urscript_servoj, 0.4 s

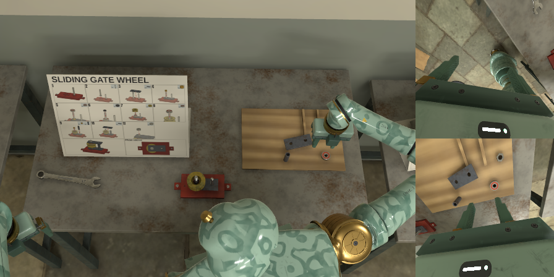R joints 128 82 -118 122 -119 105 -152, 396 -385 960, 1 2 -100, -37 -93 -2, 46. L joints 29 139 -22 110 164 -96 40, 319 485 1142, 0 0 -100, 23 -97 0, 110. Torso joints 277. Base. Camera -62 150 2222, 42 -14 -90, -33 -95 0
servoj([2.2381, 1.4263, -2.0576, 2.1226, -2.0822, 1.8323, -2.6578]) # right
rq_move(149) # right
servoj([0.5115, 2.4308, -0.3831, 1.9246, 2.8633, -1.6686, 0.6977]) # left
rq_move(0) # left
set_torso([0.277])
set_base([0.000, 0.000, 0.0000])

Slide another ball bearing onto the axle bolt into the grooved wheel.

servoj([2.1215, 1.4809, -2.1056, 2.0637, -2.1276, 1.6859, -2.6312]) # right
servoj([0.5116, 2.4313, -0.3830, 1.9254, 2.8621, -1.6681, 0.6981]) # left
set_base([0.000, 0.000, 0.0003])
